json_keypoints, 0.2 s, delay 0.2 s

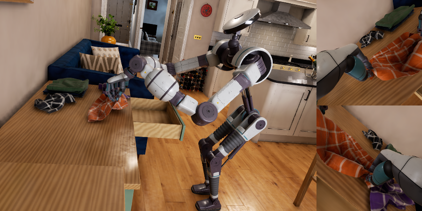R 854 -53 895, 0 1 -100, 98 20 0, 0, tips 21 50 152, 25 69 153, 5 65 155. L 892 241 963, 0 0 -100, -97 25 0, 0, tips 21 -46 153, 30 -63 155, 4 -59 153. Base. Camera 911 1529 1436, -20 -91 -35, -98 15 15
{"right": {"points": [854.7, -54.1, 1015.2, 844.6, -55.1, 895.2, 864.2, -51.1, 895.2], "thumb": [20.9, 50.2, 152.2], "index": [24.9, 69.4, 153.4], "middle": [5.1, 64.6, 154.7]}, "left": {"points": [892.8, 241.0, 1083.2, 882.5, 243.6, 963.3, 901.9, 238.5, 963.2], "thumb": [21.0, -46.1, 153.1], "index": [29.7, -63.1, 155.0], "middle": [3.8, -58.6, 153.3]}, "base": [0.0, 0.0, 0.000]}

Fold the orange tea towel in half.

{"right": {"points": [853.8, -48.8, 1075.6, 847.7, -50.0, 955.3, 867.0, -44.8, 956.0], "thumb": [25.7, 83.3, 136.4], "index": [28.6, 47.9, 144.3], "middle": [6.6, 51.7, 147.8]}, "left": {"points": [885.1, 254.8, 1116.7, 877.5, 256.4, 996.5, 896.5, 250.3, 996.9], "thumb": [26.6, -83.6, 135.8], "index": [28.4, -36.1, 141.4], "middle": [7.5, -47.6, 147.0]}, "base": [0.0, 0.1, 0.000]}
